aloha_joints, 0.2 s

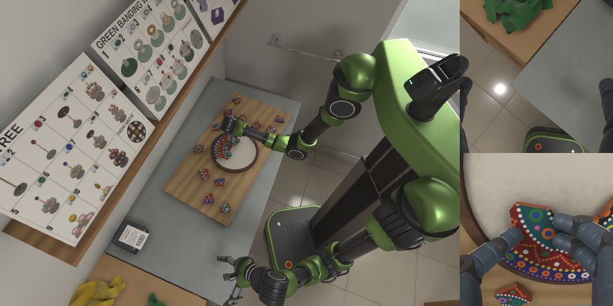R joints 29 7 91 -40 -100 -91, 419 -483 55, 0 1 -100, 57 82 1, 31, tips 0 -24 145, 12 25 147, -12 24 147. L joints 15 12 125 48 -105 92, 575 259 315, 57 4 -82, 7 -100 0, 126, tips 0 75 145, 12 -74 147, -12 -74 147. Torso joints 692. Base. Camera 579 374 1357, -8 -51 -86, -99 15 0
[0.270, 0.204, 2.188, 0.833, -1.827, 1.611, 1.00, 0.000, 0.075, 0.145, 0.012, -0.074, 0.147, -0.012, -0.074, 0.147, 0.499, 0.125, 1.594, -0.700, -1.750, -1.586, 0.25, 0.000, -0.024, 0.145, 0.012, 0.025, 0.147, -0.012, 0.024, 0.147, 0.692, 0.000, 0.000, 0.000]

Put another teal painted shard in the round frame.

[0.270, 0.205, 2.188, 0.833, -1.828, 1.612, 1.00, 0.000, 0.075, 0.145, 0.012, -0.074, 0.147, -0.012, -0.074, 0.147, 0.501, 0.123, 1.619, -0.704, -1.767, -1.603, 0.46, 0.000, -0.040, 0.145, 0.012, 0.039, 0.147, -0.012, 0.038, 0.147, 0.692, 0.000, 0.000, 0.000]
